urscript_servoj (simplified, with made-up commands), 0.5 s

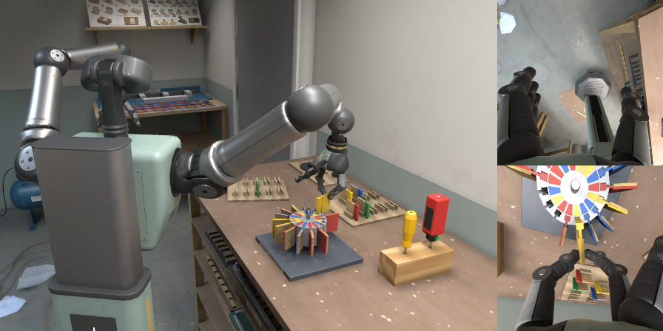R joints 36 136 -38 117 -74 39 42, 261 -576 164, 5 9 -99, 61 78 10, 2, tips 0 -8 145, 23 104 128, 0 12 147, -23 104 128. L joints 143 15 -142 68 -84 58 -148, 606 235 279, 0 0 -100, 0 -100 0, 126, tips 0 76 145, 23 -74 147, 0 -74 147, -23 -74 147. Torso joints 632. Base. Camera -886 -481 678, 93 12 -35, 13 -99 -1
right: servoj([0.6263, 2.3795, -0.6663, 2.0392, -1.2849, 0.6852, 0.7412])
right: rq_move(250)
right: set_thumb([0.000, -0.008, 0.145])
right: set_index([0.023, 0.104, 0.128])
right: set_middle([0.000, 0.012, 0.147])
right: set_ring([-0.023, 0.104, 0.128])
left: servoj([2.4884, 0.2597, -2.4781, 1.1906, -1.4603, 1.0045, -2.5744])
left: rq_move(0)
left: set_thumb([0.000, 0.076, 0.145])
left: set_index([0.023, -0.074, 0.147])
left: set_middle([0.000, -0.074, 0.147])
left: set_ring([-0.023, -0.074, 0.147])
set_torso([0.632])
set_base([0.000, 0.000, 0.0000])

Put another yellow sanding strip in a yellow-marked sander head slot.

right: servoj([0.6386, 2.3675, -0.6908, 2.0535, -1.2709, 0.6616, 0.7523])
right: rq_move(255)
right: set_thumb([0.000, 0.002, 0.141])
right: set_index([0.023, 0.103, 0.128])
right: set_middle([0.000, -0.003, 0.141])
right: set_ring([-0.023, 0.103, 0.128])
set_base([0.000, 0.000, -0.0004])
